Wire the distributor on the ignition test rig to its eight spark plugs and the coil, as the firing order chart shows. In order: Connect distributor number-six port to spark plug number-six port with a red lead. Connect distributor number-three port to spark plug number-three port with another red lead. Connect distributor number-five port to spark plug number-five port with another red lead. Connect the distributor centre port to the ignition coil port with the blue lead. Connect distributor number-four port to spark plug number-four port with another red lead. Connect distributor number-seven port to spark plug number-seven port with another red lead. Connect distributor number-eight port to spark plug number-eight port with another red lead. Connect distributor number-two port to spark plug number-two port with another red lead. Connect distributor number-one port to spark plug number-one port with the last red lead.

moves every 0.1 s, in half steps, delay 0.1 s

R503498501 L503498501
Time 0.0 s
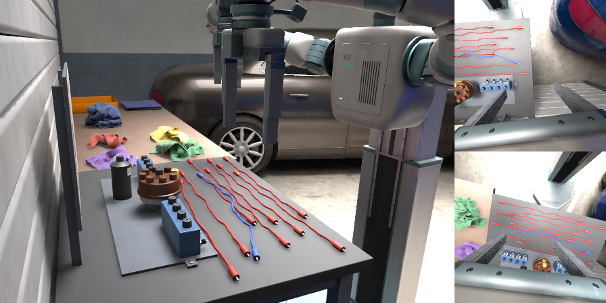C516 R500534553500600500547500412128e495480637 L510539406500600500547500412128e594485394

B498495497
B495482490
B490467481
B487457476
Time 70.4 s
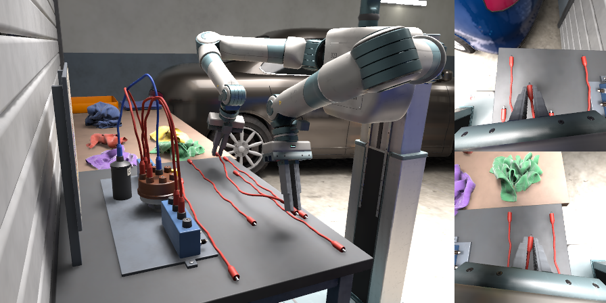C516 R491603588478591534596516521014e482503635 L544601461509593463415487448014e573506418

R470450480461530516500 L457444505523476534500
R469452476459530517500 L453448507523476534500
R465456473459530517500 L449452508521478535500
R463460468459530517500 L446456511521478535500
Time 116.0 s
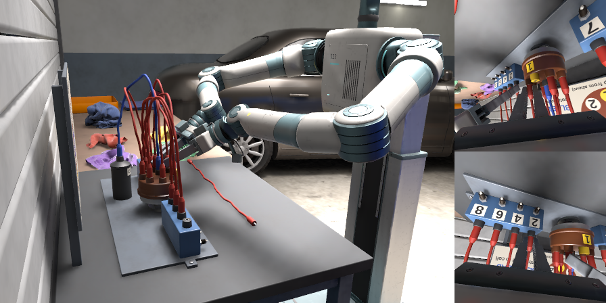C516 R441593524429554454554500416014e486537637 L457586505419553525471500404014e570541426

R504494500501500502508 L503494501500500500508
hold
R503500501500500500500
hold
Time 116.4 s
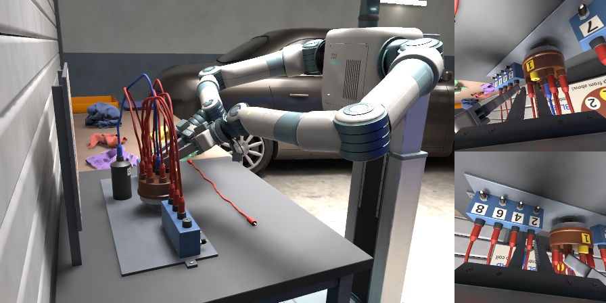C516 R442592524429554454554500416022e486536637 L457585505419553525471500404022e569541426

R509494505 L510496498
R521484513e499488509 L522486495
R534474520507494497500 L535478490496504495500
R542470528519488494500 L542472487489506489500
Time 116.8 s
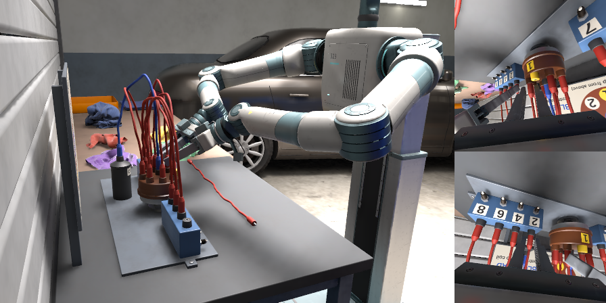C516 R443591525429554454554500416022e486536638 L459584505419554525471500404022e570541426

R545470535528480490500 L548474485481512480500
R545472542537476489500 L550478486477514475500
R546478548538474487500 L554482484474516469500
R543482551540474486500 L556486483474516469500
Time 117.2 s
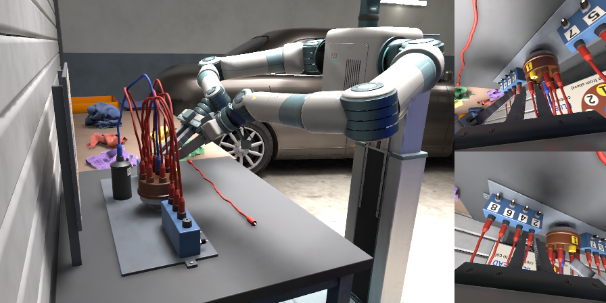C516 R450587530436564456563510423022e485527642 L466580502427564524465495406022e570530422

R540488555540474486500e499420518 L558490483472516468500
R535494559542474487500e500422515 L560496482472516468500e485440506
R532500562542474487500e502428514 L560502482472516468500e479426511
R528504562540474486500 L558508483474516468500
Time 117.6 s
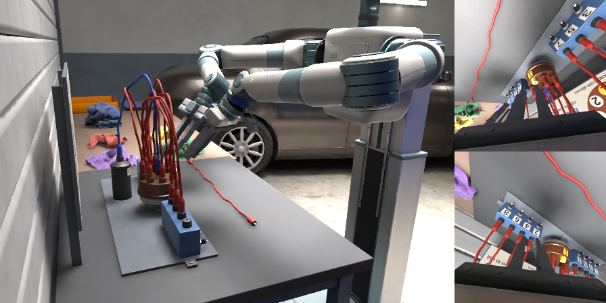C516 R456585539447577463574521437022e484514646 L475579499441578519456488411022e568516422

R524508564540472486500 L556512483474516468500
R522510564540474486500 L554516484474516468500
R520512565540474488500 L554518484473516470500
R520512565542474487500 L553522482473516470500
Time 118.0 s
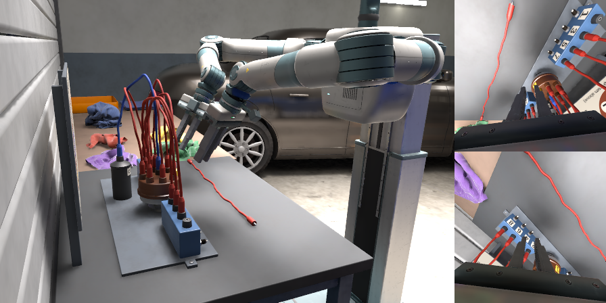C516 R459587550458587474585527454022e485505649 L483581497457590511445484418022e565506424

R520514565542474487500 L553522482473516470500
R520512563542472487500 L551524483472516468500
R520514563540474488500e498470484 L551524483472516468500e464476539
R518514564540474488500 L552524485472516468500e463476541
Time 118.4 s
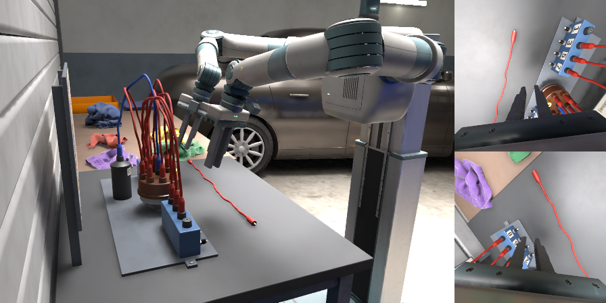C516 R462589560467594489592530474022e486500648 L491585494473596501435482426022e561501428

R519514566540474488500 L551524483473516470500
R520512565540474486500 L551524483473516470500
R520512563540474488500 L551526483474516469500
R518514564542474487500 L551528481472516468500
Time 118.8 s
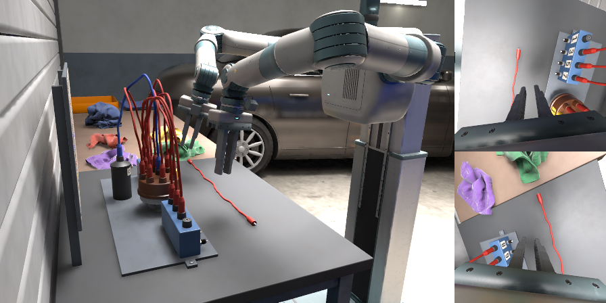C516 R464591570473596506596527495022e485496646 L499589492489599488426484435022e556498434

R518518564542474487500 L548530480472516468500
R517520562542474487500 L546532481472516468500
R514524561540474488500 L544534480473514470500
R514526559540474488500 L541536479473514470500
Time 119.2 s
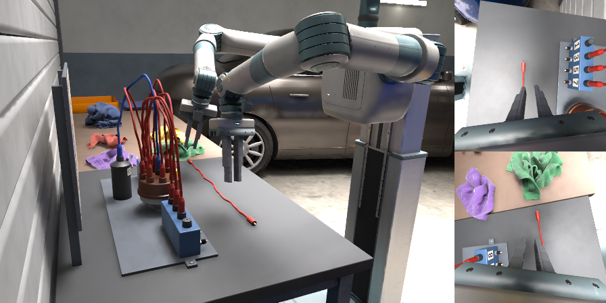C516 R467595581478594524597519514022e484494642 L507595489505596473418489444022e550498441

R510532556540474488500 L537540478473516470500
R507538553540474488500e487540462 L535542479474516469500
R504542546537476489500e487548464 L528542478476514473500
R501544539530480490500 L521542478480512478500
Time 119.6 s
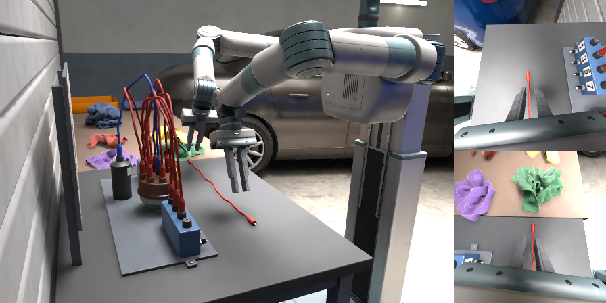C516 R468599589479589540595509530022e483497636 L512600486517590460413495451022e544502449

R500542530521486493500 L516538480485508485500
R496536521 L513532484
R497526514 L510522487
L506512493
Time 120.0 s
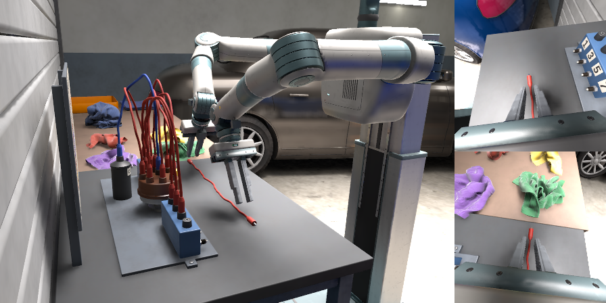C516 R467607595479584550592500539022e482503632 L515608483524584451410500456022e540508455

L503504497
hold
hold
R499502507 L506504489
R494508518e503520518 L512510478500502500500e506500484
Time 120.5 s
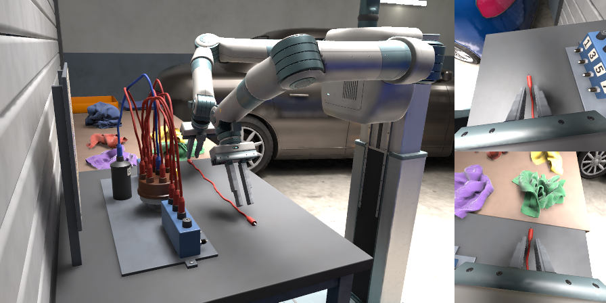C516 R467609596479584550592500539022e482505633 L515609482524584451410500456022e540509455

R489514531e506532534 L519516462e513502475
R486518540e507536543 L524520453
R486522540500498500500 L521524457
R489526531 L519528466
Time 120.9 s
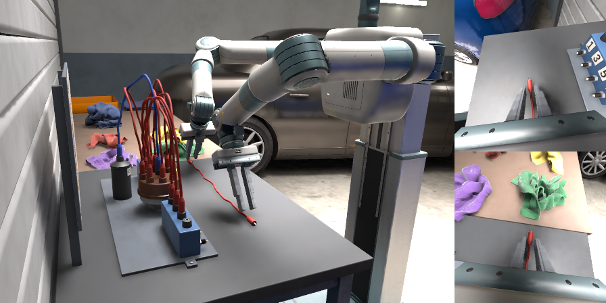C516 R465611599479584550592500539022e482508637 L517611478523584450410500457022e542509451

R494524518 L513526479
R499522507 L507524491
R501516502 L503518497
R503512501 L502512499
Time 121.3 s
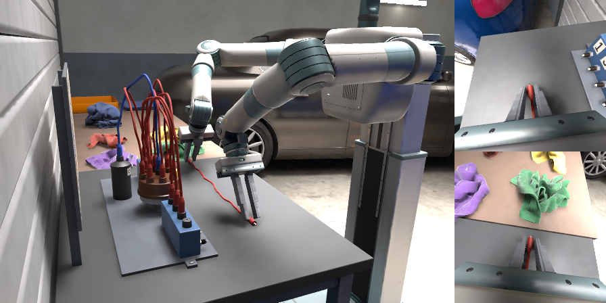C516 R463615603479584550592500540022e483511641 L519615473523584450410500457022e544512448

L502506499
hold
hold
R502500499500500500478 L502502499502500499478
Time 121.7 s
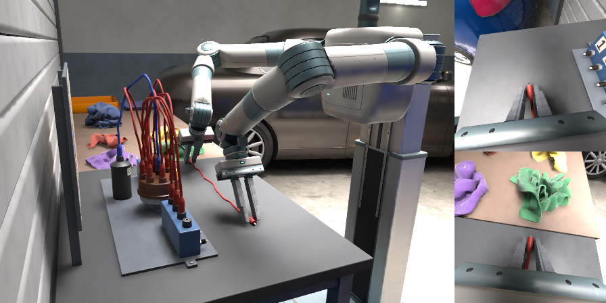C516 R463617604478584550592500540022e483512640 L519617473523584450410500457022e544513449

hold
hold
L504502498
hold
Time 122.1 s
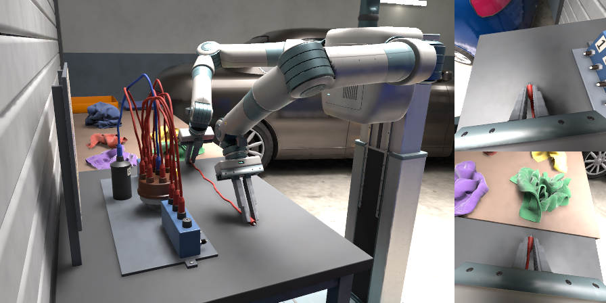C516 R463617604478584550592500540014e483512640 L519617473524584451410501457014e544513449

hold
R504482494 L505490496
R506462489498502501500 L507478491502500504500
R511438478488508503500 L508460488507494512500
R514422470476514505500 L507448486514486522500
R517414463466520507500e517452551 L508440484519480529500
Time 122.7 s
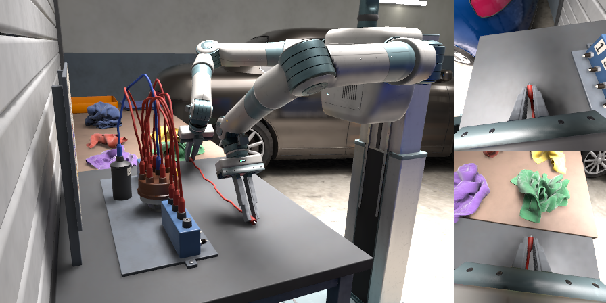C516 R463613602479585549592501539014e483510641 L519614472522585452410499457014e545511446

R516414454461524510500 L508438477523476534500e574448411
R515420446456526509500 L506440472523476536500
R514426440456526509500 L503440466524474538500
R516438433456526509500 L501446461524474538500
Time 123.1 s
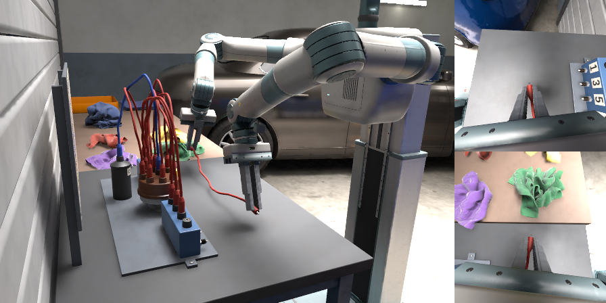C516 R466599596479592533596512526014e486502651 L520605469512592463417489446014e556502433

R515446427456526509500 L499446457524474538500
R515456420456526509500 L496448454524476538500
R515462416454526510500 L493450453524476538500
R517468411454526510500 L489454453522476538500
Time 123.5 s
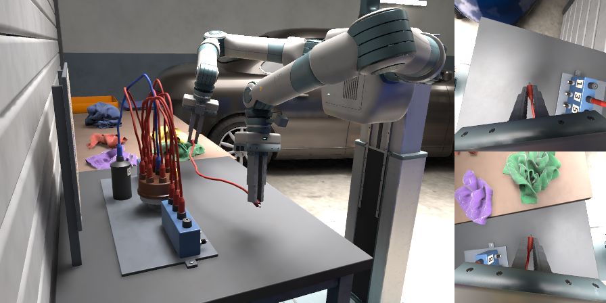C516 R468590584478597513597521508014e489500657 L520596463496597476429480433014e573498418

R517472406454526510500 L485458452522474538500
R520474403454524510500 L481462454522474538500
R519474399454524510500e493516483 L477466455525474539500
R521476398454524510500 L473468457525476539500e595520463
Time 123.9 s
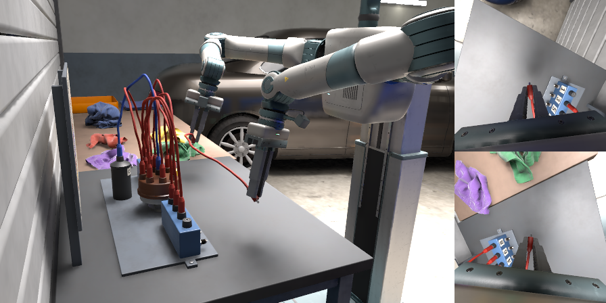C516 R471586570473596493596526488014e489502658 L518590455478597487444476421014e592499408

R521476398454526510500 L471472456523476540500
R521474398454526510500 L469472457522476538500
R521474398454524510500 L469476457522476538500
R520474401454524510500 L465478456524476538500
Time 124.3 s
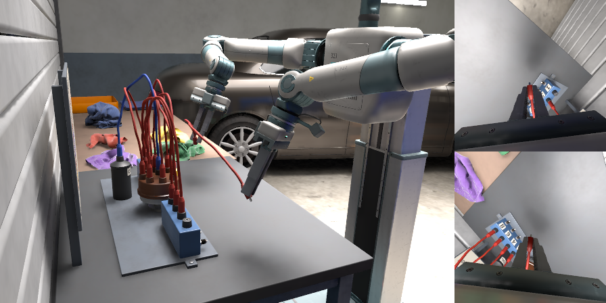C516 R474582553466590474591526468014e487505654 L513585448458591494461476411014e607502402

R519474404454524510500 L462480455523476540500
R517474406454526510500 L459484459523474540500
R516474407454526510500e485558443 L454486463523474540500
R512476408454526510500 L448492469522474538500
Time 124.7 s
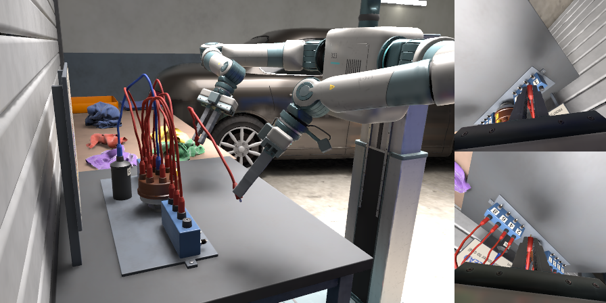C516 R477578537456580458584520450014e485513647 L507582440440580498478482404014e619508400

R509478407454526510500 L444496475524476538500
R502482406454526510500 L441502483522476538500
R491486404456524509500 L440506490522476538500
R470496402464518508500e500566422 L432512498517482532500
